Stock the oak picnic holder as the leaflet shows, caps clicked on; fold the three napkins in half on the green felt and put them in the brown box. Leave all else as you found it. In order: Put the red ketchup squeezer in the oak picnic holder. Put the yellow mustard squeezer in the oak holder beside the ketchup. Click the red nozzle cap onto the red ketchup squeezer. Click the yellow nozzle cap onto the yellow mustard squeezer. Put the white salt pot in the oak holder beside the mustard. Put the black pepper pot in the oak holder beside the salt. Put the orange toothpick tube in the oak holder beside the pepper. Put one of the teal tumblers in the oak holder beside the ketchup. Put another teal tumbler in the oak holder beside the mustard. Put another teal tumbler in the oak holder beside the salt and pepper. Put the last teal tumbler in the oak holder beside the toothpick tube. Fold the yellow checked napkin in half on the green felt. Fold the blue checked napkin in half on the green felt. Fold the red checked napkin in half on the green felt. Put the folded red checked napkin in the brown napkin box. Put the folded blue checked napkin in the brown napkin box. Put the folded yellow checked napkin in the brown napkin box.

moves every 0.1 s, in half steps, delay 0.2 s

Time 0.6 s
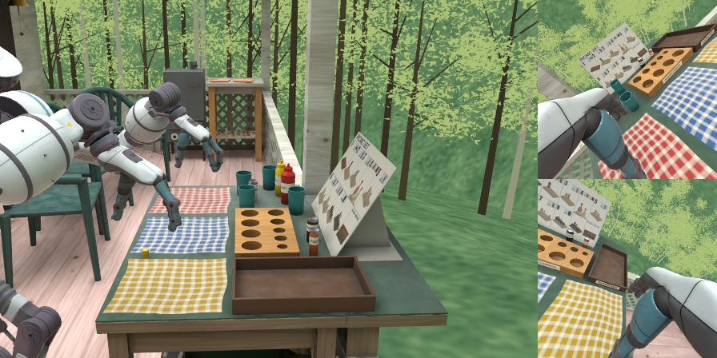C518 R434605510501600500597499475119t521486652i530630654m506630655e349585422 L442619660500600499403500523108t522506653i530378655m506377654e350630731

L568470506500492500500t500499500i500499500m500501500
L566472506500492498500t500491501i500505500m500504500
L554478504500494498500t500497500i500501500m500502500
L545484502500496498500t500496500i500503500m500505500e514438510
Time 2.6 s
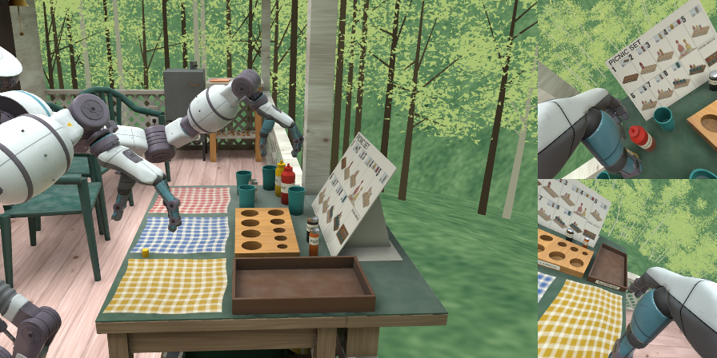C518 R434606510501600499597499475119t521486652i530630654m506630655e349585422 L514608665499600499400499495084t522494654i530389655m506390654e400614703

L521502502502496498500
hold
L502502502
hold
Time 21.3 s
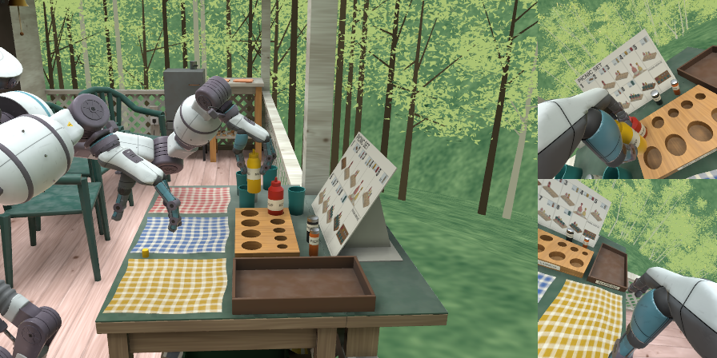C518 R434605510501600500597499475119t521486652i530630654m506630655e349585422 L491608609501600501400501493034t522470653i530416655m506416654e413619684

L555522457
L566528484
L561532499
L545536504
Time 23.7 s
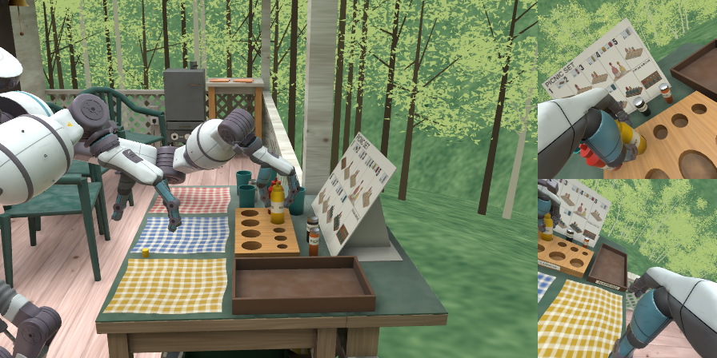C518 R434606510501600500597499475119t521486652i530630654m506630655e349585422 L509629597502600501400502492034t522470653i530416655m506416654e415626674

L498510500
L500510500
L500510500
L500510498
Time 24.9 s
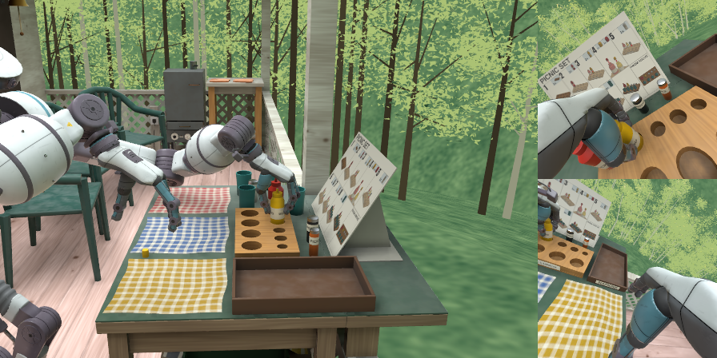C518 R434606510501600500597499475119t521486652i530630654m506630655e349585422 L509633597502600501400502492034t521470653i530416655m506416654e414628674

hold
L500500500m500505499
Lt500489498i500504500m500504499
Lt500502502i501489503m501494501
Lt500524503i502477503m501480503
Lt499535501i503463500m501465500
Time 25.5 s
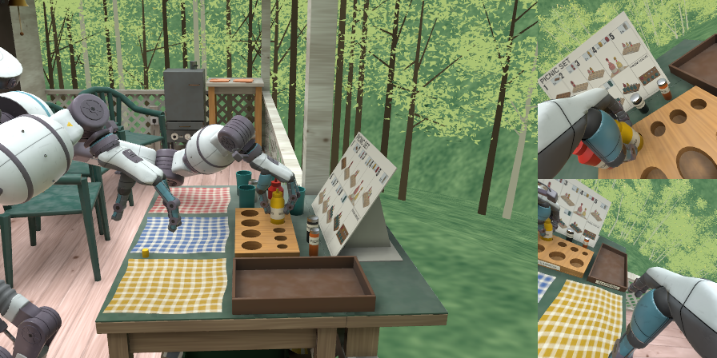C518 R434606510501600500597499475119t521486652i530630654m506630655e349585422 L509633597502600501400502492034t521470653i530415655m505415655e414628674

Lt500537497i502471498m503468500
Li502482496
Lt501511497i501491497m502487498
hold
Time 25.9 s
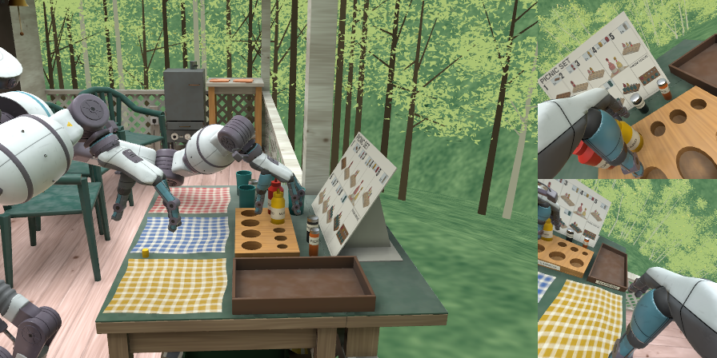C518 R434606510501600500597499475119t521486652i530630654m506630655e349585422 L509633597502600501400502492108t521507654i533378656m508379656e414628674

hold
hold
hold
hold
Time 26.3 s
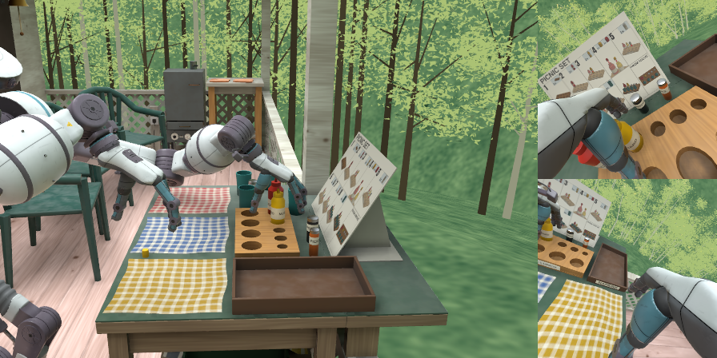C518 R434606510501600500597499475119t521486652i530630654m506630655e349585422 L509633597502600501400502492119t522513652i534371654m509370654e414628674

L500492500t500492501i500507501m500504500
L500484500t500488501i500510501m500507500
L500470500t500487501i500512501m500510500
L500458500t500489500i500510500m500510500
L500442500t500489500i500510500m500510500
L500432500t500489500i500510500m500511500
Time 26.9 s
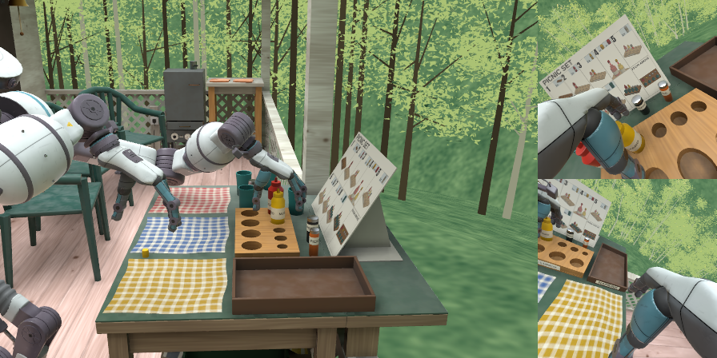C518 R434606510501600500597499475119t521486652i530630654m506630655e349585422 L509628597502600501400502492099t522500653i534383655m509379654e415625673

L498424502t500489500i500511500m500511500
L498422511t500489500i500511500m500511500e516458497
L490434532t500490500i500511500m500511500e503464518
L481452554t500491500i500511500m500511500e489480539
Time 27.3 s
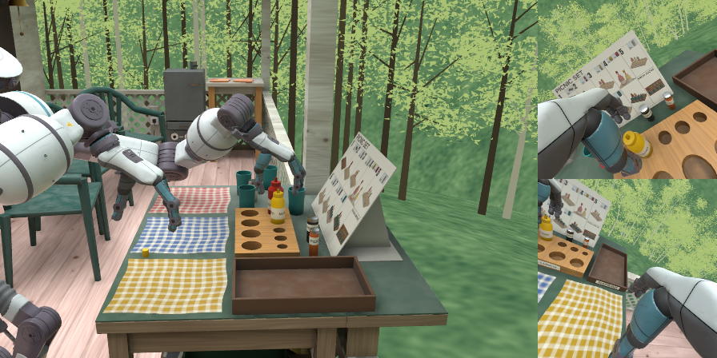C518 R434606510501600500597499475119t521486652i530630654m506630655e349585422 L509614598502600501400502492072t522487653i534397655m509393654e419618671

L476476571t500492500i500506500m500511500e477492555
L474494578t500493500i500505500m500510500
L472502580498500502500t500498500i500504500m500505500
L472504578t500498500m500503500
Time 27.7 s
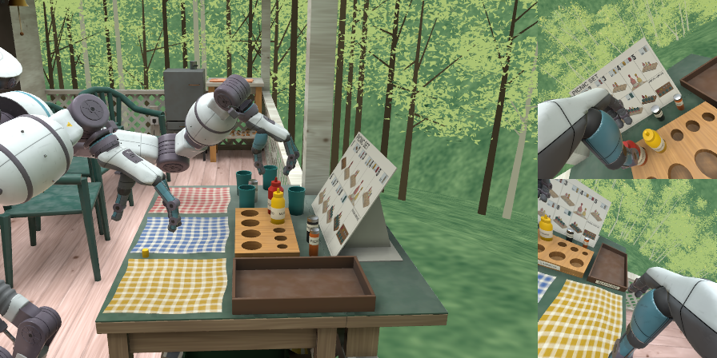C518 R434606510501600500597499475119t521486652i530630654m506630655e349586422 L505605610502600501400502492048t522475653i534408655m509407654e415615682

L472504578t500496499i500504499m500503499
L474504580t499500500i500501500m500501500
L474504580t500498500i500501500m500501500
L472504580t500501500i500499500
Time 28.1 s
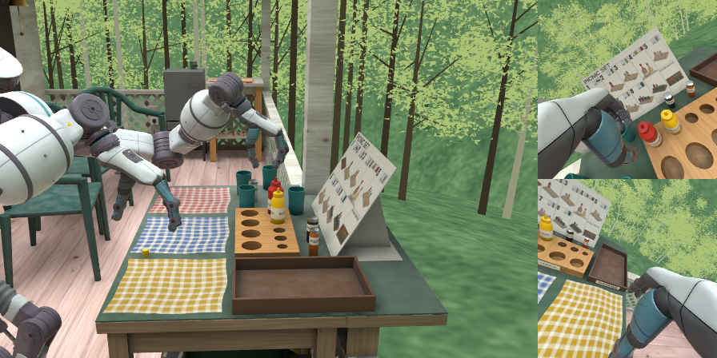C518 R434606510501600500597499475119t521486652i530630654m506630655e349585422 L498606627502600500400502493039t522471653i534413654m509412654e405617696

L472504578e447488565
L472502578498500502500t500501500i500499500e444484563
L472502580m500499500e442484561
L474504580e440482560
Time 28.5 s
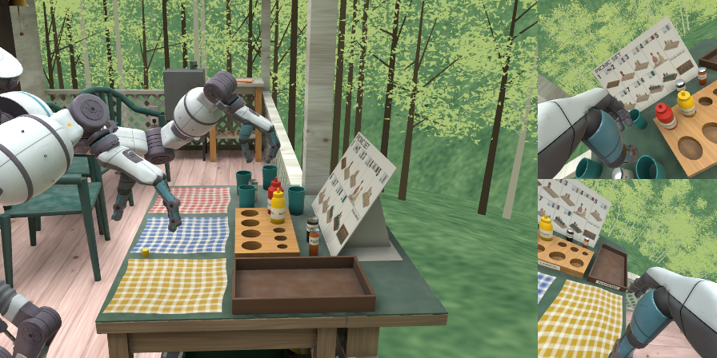C518 R434606510501600500597499475119t521486652i530630654m506630655e349585422 L492607644502600501400502493039t521472653i534412654m509412654e394615710

L474510580
L474512580500500502500
L476516582
L480520581
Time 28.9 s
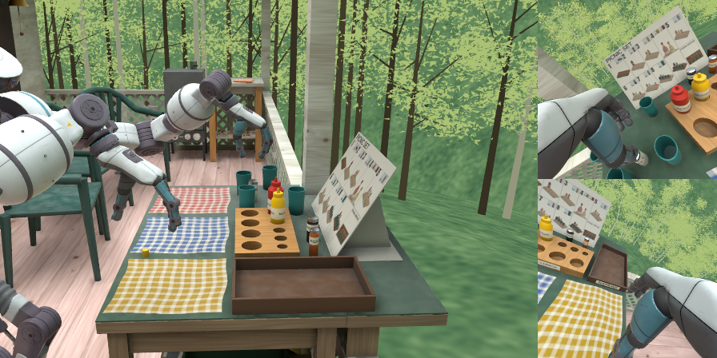C518 R434606510501600500597499475119t521486652i530630654m506630655e349585422 L486608661501600500400501493040t521472653i534412654m509411654e380610723

L482528579498500500500
L483532576
L486534570
L489534563
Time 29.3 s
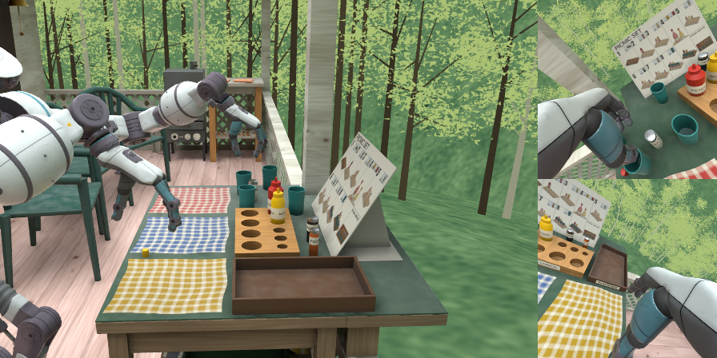C518 R434606510501600500597499475119t521486652i530630654m506630655e349585422 L482613678500600500400500493040t521472653i534412654m509411654e363600735

L492534558
L494532556e448368516
L493530552e462404505
L494528548e472434501
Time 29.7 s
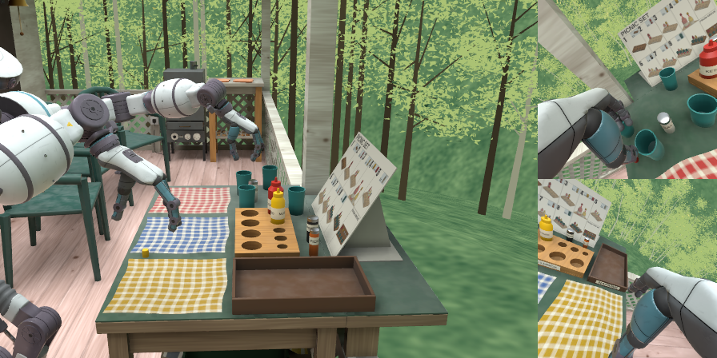C518 R434605510501600500597499475119t521486652i530630654m506630655e349585422 L480620692500600501400500493041t521472653i534412654m509411654e350575741

L497522537e482456499
L498514525
L498508513
hold
